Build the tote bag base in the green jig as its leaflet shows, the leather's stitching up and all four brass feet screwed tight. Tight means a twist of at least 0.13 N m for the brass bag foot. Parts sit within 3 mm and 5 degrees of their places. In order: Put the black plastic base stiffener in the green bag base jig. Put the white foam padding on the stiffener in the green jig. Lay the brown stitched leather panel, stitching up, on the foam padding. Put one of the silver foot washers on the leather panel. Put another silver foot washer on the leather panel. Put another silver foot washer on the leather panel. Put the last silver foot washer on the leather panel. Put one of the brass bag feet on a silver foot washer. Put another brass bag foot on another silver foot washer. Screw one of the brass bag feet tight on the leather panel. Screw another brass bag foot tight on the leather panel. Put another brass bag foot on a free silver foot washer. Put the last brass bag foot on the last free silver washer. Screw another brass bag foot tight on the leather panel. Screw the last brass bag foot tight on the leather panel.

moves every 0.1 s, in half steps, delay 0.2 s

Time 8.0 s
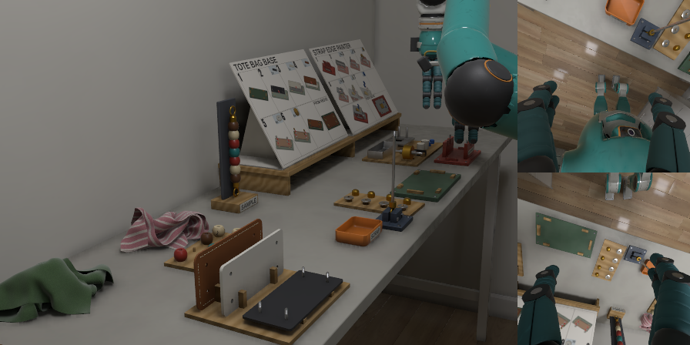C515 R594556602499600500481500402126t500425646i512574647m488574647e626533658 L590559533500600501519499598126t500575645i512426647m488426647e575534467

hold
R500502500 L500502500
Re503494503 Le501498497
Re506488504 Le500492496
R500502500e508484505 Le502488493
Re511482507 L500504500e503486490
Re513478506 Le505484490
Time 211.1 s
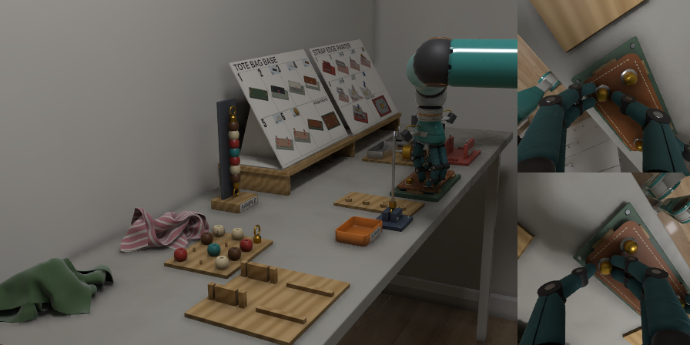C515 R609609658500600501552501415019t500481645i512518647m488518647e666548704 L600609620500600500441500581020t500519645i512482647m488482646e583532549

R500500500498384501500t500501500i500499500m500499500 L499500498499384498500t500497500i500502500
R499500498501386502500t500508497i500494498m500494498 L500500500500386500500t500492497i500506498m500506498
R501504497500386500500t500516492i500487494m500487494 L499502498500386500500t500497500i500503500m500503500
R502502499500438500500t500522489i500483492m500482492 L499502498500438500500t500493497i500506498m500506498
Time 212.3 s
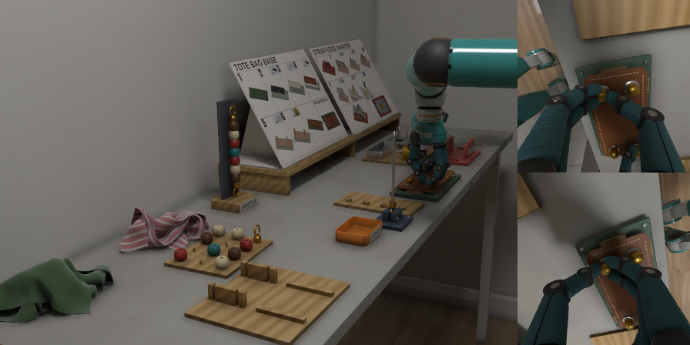C515 R609610658500600500549500413005t500488644i512510645m488512646e666548705 L599610620500600500444500583006t500512644i512490646m488488646e583532549

R500500500500616500500 L502500499502614499500
R500500500500616500500 L500500500502616499500
R500500500500614500500 L500502500500616500500
R498500501500614500500e500506500 L500502500501614502500
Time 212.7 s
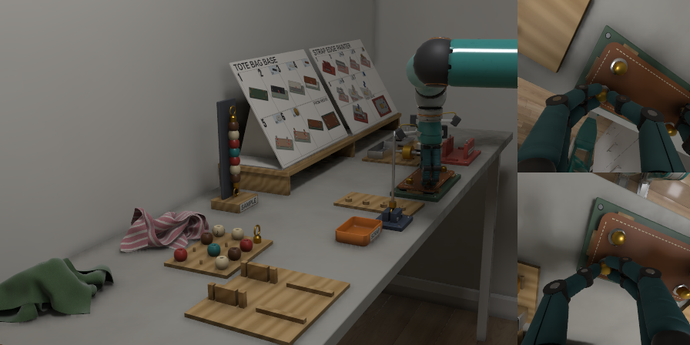C515 R609610658500600500466500406005t500488644i512510645m488512646e667550704 L600610620500600500526500597006t500512644i512490645m488488646e583532549

R498500501500616500500 L499500498501614502500
R498500501500590500500t500509496i500494498m500492497 L499500498500588500500t500492497i500505498m500507498
R498498501500544500500t500501500i500499500m500500501 L499498498500544500500t500499500i500500501m500500501
Rt500499500i500501500m500502500 Lt500501500i500498500m500498500
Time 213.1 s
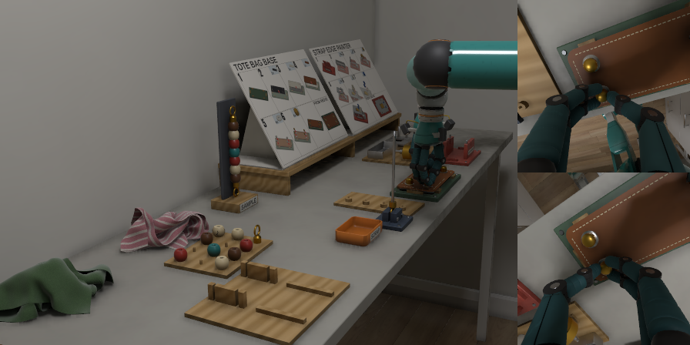C515 R610610657500600500410500457006t500488644i512510645m488512646e667552704 L600610620500600500586500550007t500513645i512490646m488488646e583533549

Rt500498500i500503500m500503500 L499498498500502500500t500502499i500498499m500497499
Rt500497499i500504499m500503499 Lt500503499i500497499m500496499
L500500500i500496500m500496500
Rm500502500 Lt500502500
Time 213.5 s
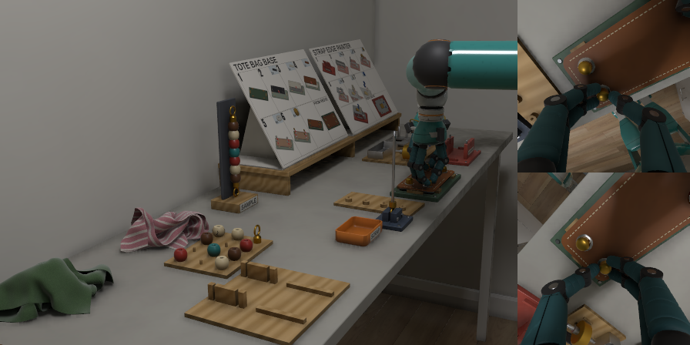C515 R610609657500600500408500462012t500485644i512513646m488515646e667552704 L600609620500600500589500545013t500516645i512487645m488485646e583533549

R500500500500474500500i500501500 L501500502500474500500i500497500
R498498501500430500500 L499500503500428500500t500502501i500497501m500498501e501494502
R499498503500398500500 L498500501500396500500
R499500503500386500500t500499501i500502501m500501500 L498500501499388498500i500498501
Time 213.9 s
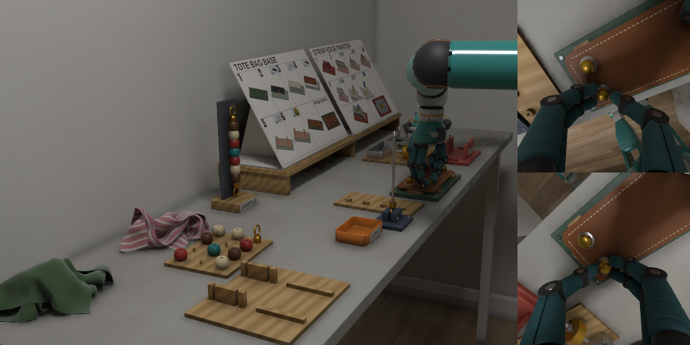C515 R609609658500600500419500441015t500483644i512515645m488517646e667551704 L600609620500600500576500566018t500518645i512483646m488482646e583532549

R500502500500386500500 L500502500499386498500t500501500m500499500
R497500499500386500500 L500500500500384500500
R498500501500384500500t500499500i500501500m500501500 L500500500500384500500t500501500e501492502
R500500500498386501500t500498500i500502500 L498500501498386501500
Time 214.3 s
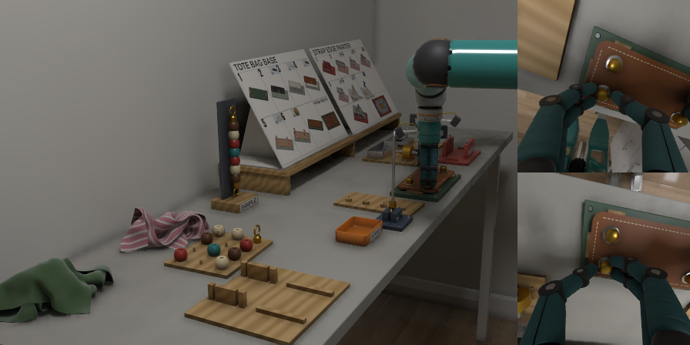C515 R609609658500600500491500400018t500482645i512517646m488517646e666549705 L600609620500600500500500600021t500520645i512482647m488481647e583532549

R500500500498386501500t500503501i500496501m500496501e498484501 L498500501498386501500t500495500i500505500m500505500
R499500498498384501500t500503501i500497501m500496501 L499500498500386500500t500495500
R497498499499384503500t500504500i500496500m500496500 L499498498500384500500t500495500i500505500m500505500
R499500498501386502500t500501500i500499500m500499500 L499500498499384498500i500502500m500502500
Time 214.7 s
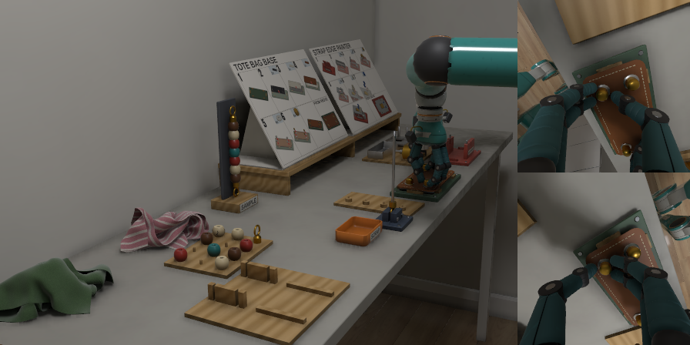C515 R609609658501600500569499428015t500484645i512515647m488516647e666547705 L600609620500600500425500566015t500516645i512485647m488484647e583531549

R499500498501386502500t500507497i500494498m500494498 L500500500499386498500t500493497i500506498m500506498
R499502498498386501500t500516493i500487495m500487495 L501502497500386500500t500483492i500514494m500513494
R500504500500436500500t500523488i500482492m500481492 L501502497500436500500t500478489i500518492m500518492
R502502499500528500500m500482492 L500502500500528500500t500481490i500515493m500516493
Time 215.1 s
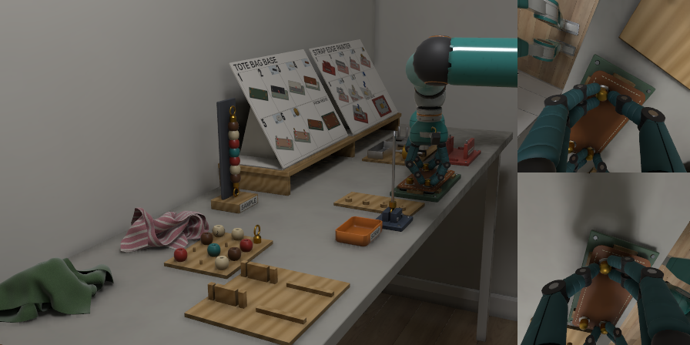C515 R609609657500600500600500505007t500487644i512511646m488513646e665546705 L599610620500600500401500486007t500513644i512489646m488488646e583531549

R503502501500592500500t500520490i500486494 L501502502500590500500
R501502502499612498500t500518491i500488494e501504502 L501502502500612500500t500487494i500511495m500510496e500498504
R501502502501614497500i500488495m500483492 L501502502500614500500
R500502500502616499500t500517492m500483493 L500502500500616500500t500485493i500513495m500512495
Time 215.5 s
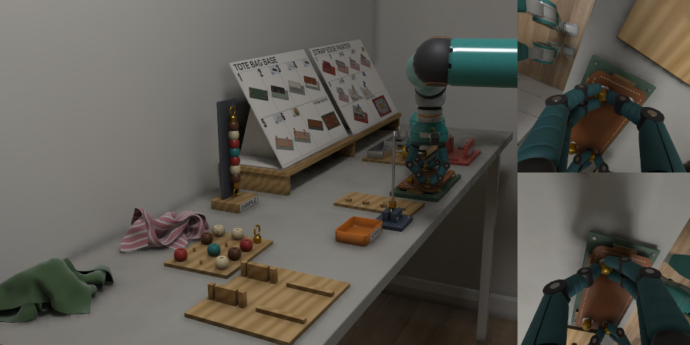C515 R609609658500600500591500460005t500489644i512509645m488512646e666546705 L599610620500600500405500532006t500511644i512489646m488489645e583531549

R500502500502614499500i500489495 L500502500500614500500t500483492i500514494m500514494
R501502502500614500500 L500502500502614499500
R499502503500616500500 L500502500502616499500
R498502501499616498500 L500502500501616502500
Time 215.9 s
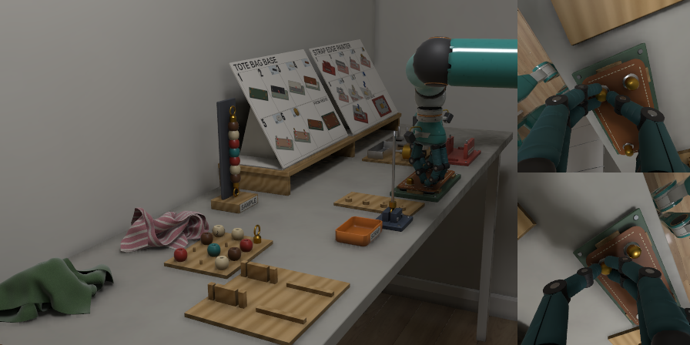C515 R609610658500600500530500405005t500489644i512509645m488513646e666548705 L600610620501600500463500593006t500512644i512489646m488489646e583532549

R498502501501616497500t500516493m500484493e501504497 L500502500501614502500
R498502501502614499500i500489496 L500502500500614500500
R498502501502614499500t500515493i500490496 L497502499502614499500t500484493i500513495m500513495
R498504501500616500500m500485493 L499502498502614499500
